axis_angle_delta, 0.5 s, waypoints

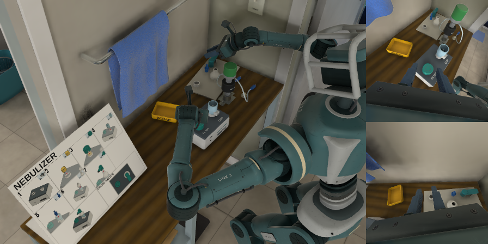R 653 -4 203, 67 42 -62, 53 -85 0, 24. L 424 241 173, 49 -52 -70, -73 -68 0, 48. Base. Camera -343 854 1196, 55 -40 -74, -58 -81 1

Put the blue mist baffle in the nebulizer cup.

right position: 8.8 -5.7 -3.1; rotation: 0.03 -0.01 -1.00 8.8
left position: 0.0 0.0 0.0
base: 0.0 0.0 0.0
